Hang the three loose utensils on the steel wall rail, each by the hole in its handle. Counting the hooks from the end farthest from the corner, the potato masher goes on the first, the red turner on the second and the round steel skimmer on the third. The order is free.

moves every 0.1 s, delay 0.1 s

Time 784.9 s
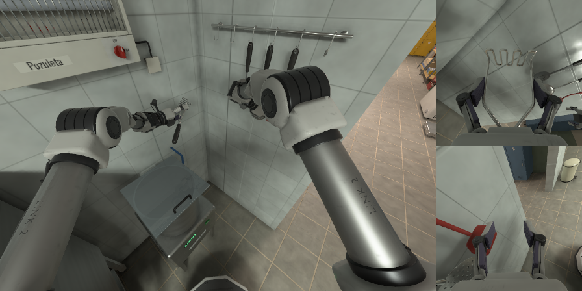C543 R564587391585553500481530406057e534531317 L454602430562515577555421471088e427552320

R468509511501500532500 L534463492524511484500
R465505511501499532500 L533464486524511485500
R461502511502498533500 L534465480525510484500
R459499510502497533500 L534467475525510484500
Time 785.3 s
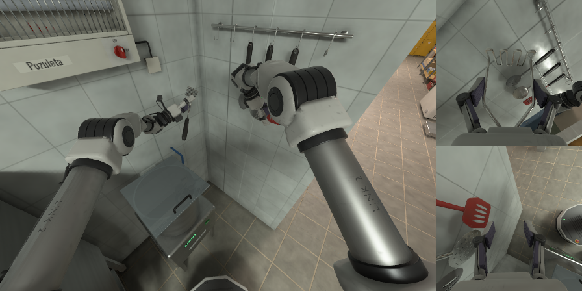C543 R552591396556583500470520407057e537531318 L466587429571479567533426441088e432560322

R457496508502497532500 L535470470524510484500
R456494506501497532500 L534473467523510484500
R454492504500496532500 L533476464523510484500
R454489501499496532500 L530480463521510485500
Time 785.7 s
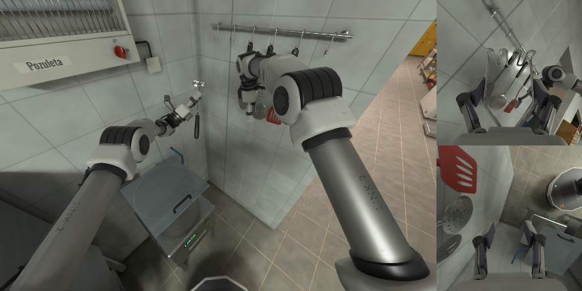C543 R535590400517599504467509406057e541532319 L479575419571446545511445417088e439567324

R453488498498495532500 L526484464518509486500
R454486494497495531500 L520487468515507488500
R456485491495494529500 L516491472512506491500
R457490488495495527500 L512493478509504493500
